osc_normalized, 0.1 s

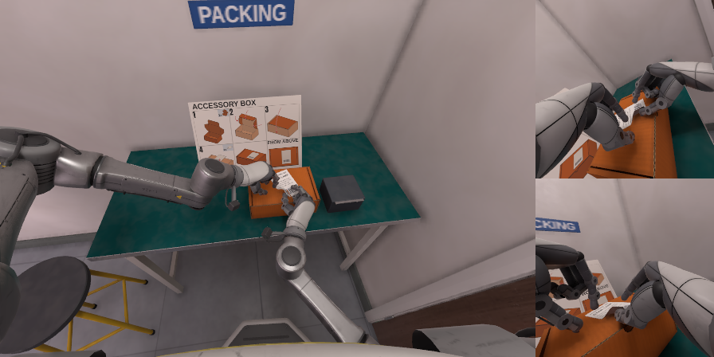R 545 -98 102, 89 22 -40, 42 -75 51, 10, tips 16 32 134, 17 70 136, 6 47 80, -11 44 71. L 554 -31 116, 18 -29 -94, -46 82 -34, 10, tips 15 -32 134, 17 -69 135, 7 -47 81, -11 -44 71. Base. Head -3 50. Camera 131 -3 674, 64 -3 -77, -5 -100 0

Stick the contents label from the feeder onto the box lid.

[0.002, -0.002, 0.000, 0.000, 0.000, 0.000, 0.79, 0.000, 0.000, 0.000, 0.000, 0.000, 0.000, 0.000, 0.000, 0.000, 0.000, 0.000, 0.000, 0.009, 0.040, -0.010, 0.084, 0.055, -0.014, 0.79, 0.000, 0.000, 0.000, 0.000, 0.000, 0.000, 0.000, 0.000, 0.000, 0.000, 0.000, 0.000, 0.000, 0.000, 0.000, 0.000, 0.000]
